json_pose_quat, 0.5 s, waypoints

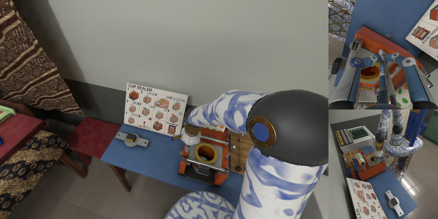R 406 177 969, 16 1 -99, 99 2 16, 14, tips 0 -15 147, 14 7 147, -12 7 146. Base. Camera 16 176 1605, 66 21 -72, 31 -95 0
{"arm": {"position": [0.406, 0.177, 0.969], "rotation": [0.056, 0.698, 0.711, 0.061], "gripper": 0.014, "thumb": [0.000, -0.015, 0.147], "index": [0.014, 0.007, 0.147], "middle": [-0.012, 0.007, 0.146]}, "base": [0.000, 0.000, 0.000]}

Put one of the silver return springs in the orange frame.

{"arm": {"position": [0.407, 0.176, 1.030], "gripper": 0.030, "thumb": [0.000, -0.025, 0.147], "index": [0.022, 0.012, 0.147], "middle": [-0.021, 0.012, 0.146]}, "base": [0.000, -0.001, 0.000]}
